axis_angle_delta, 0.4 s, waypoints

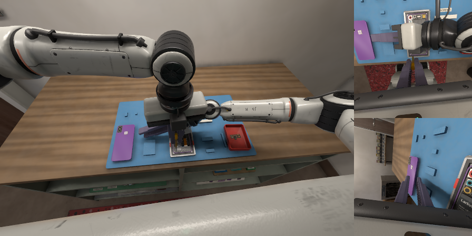R 408 79 55, 5 90 -44, -2 -44 -90, 20. L 330 -32 132, 0 -1 -100, 4 -100 1, 10. Base. Head -8 54. Camera 142 -10 503, 58 -8 -81, -13 -99 0

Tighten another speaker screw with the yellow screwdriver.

right position: 0.0 0.0 -0.1
left position: 0.0 0.0 -0.3; rotation: 0.00 0.00 -1.00 56.4; gripper: 0.0
base: 0.0 0.0 0.0
head: -0.1 -0.1
